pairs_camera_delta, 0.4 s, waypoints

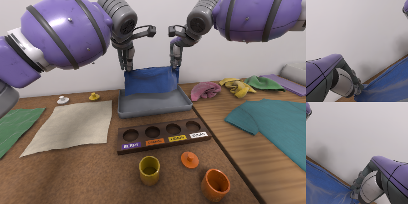R 89 -161 527, -4 69 72, -19 -71 67, 0, tips 16 35 124, 22 48 125, 7 46 124, -12 47 121. L -94 -140 497, -4 69 72, 19 71 -68, 0, tips 11 -42 124, 21 -45 124, 2 -48 126, -13 -47 122. Base. Head -12 35. Camera 365, 0 -81 -58

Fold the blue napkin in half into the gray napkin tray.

R: position x=-5 y=-8 z=+18 rotation rx=+6.1 ry=-0.4 rz=+1.3 thumb thumb_x=+5 thumb_y=+37 thumb_z=-18 index index_x=-4 index_y=-23 index_z=-12 middle middle_x=-2 middle_y=-8 middle_z=-4 | L: position x=-5 y=-8 z=+18 rotation rx=+6.0 ry=-0.7 rz=+0.9 thumb thumb_x=+9 thumb_y=-40 thumb_z=-23 index index_x=-3 index_y=+19 index_z=-10 middle middle_x=+3 middle_y=+12 middle_z=-7 ring ring_x=+0 ring_y=-1 ring_z=+0 | base forward=+0 left=+0 turn_left=+0.0
